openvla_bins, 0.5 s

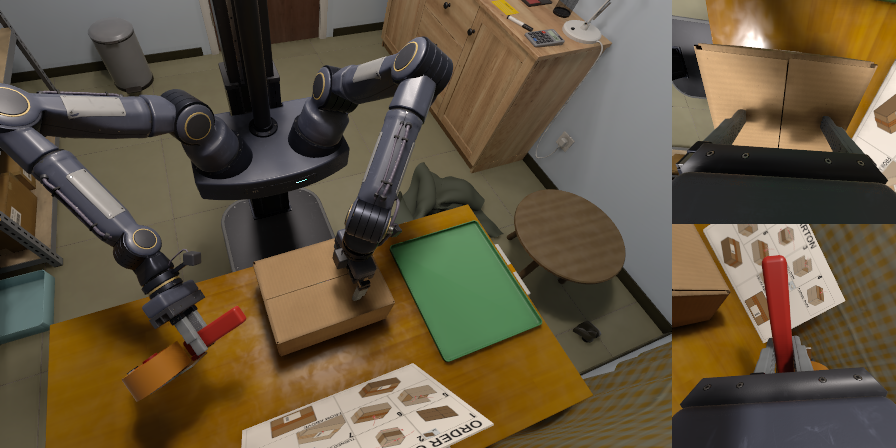R -252 229 685, 57 82 0, -14 10 -99, 22. L 27 117 849, -14 55 83, 37 80 -47, 109. Base. Camera 918, 7 -52 -85

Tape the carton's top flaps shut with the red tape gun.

134 110 115 140 201 124 0 128 128 128 128 128 128 254 128 128 128
